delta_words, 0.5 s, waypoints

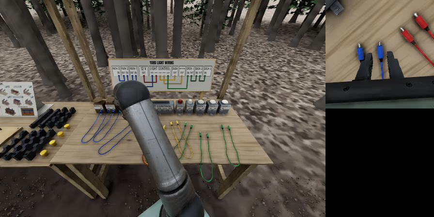R -209 605 602, 15 96 22, 82 0 -57, 26. Head -33 39. Camera 665, 0 63 78, 100 0 0

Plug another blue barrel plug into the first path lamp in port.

R right 1 down 44 tipaway 0 E499500
